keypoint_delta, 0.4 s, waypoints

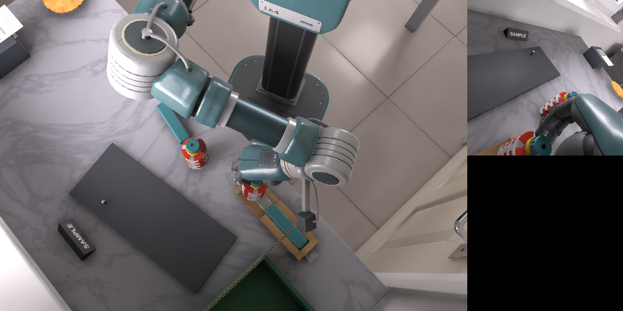R 41 846 174, 0 100 0, -98 0 20, 18, tips 14 31 124, 23 63 125, 6 64 125, -10 42 56, -22 42 51. Camera 981, -1 97 25, 100 1 0

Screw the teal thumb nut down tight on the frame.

R500499500504501505494501496t500499500i500501500m500501500r500499500l500500500
